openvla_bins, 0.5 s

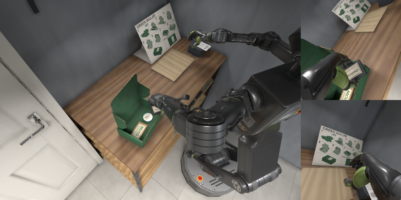R 272 -383 1127, -40 33 85, -34 -92 19, 45, tips 15 17 124, 21 76 125, 4 77 125, -12 77 122, -27 79 109. L 48 42 921, -1 57 82, 36 77 -53, 50, tips 14 -13 125, 21 -78 125, 4 -78 125, -13 -78 121, -27 -74 109. Base. Camera 1770, 0 -58 -82

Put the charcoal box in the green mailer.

128 128 128 128 128 128 120 128 128 128 128 128 128 128 128 128 128 128 128 128 128 128 76 185 88 129 78 56 92 128 128 128 128 128 128 128 128 128 128 128 128 128 128 128 128 128 128
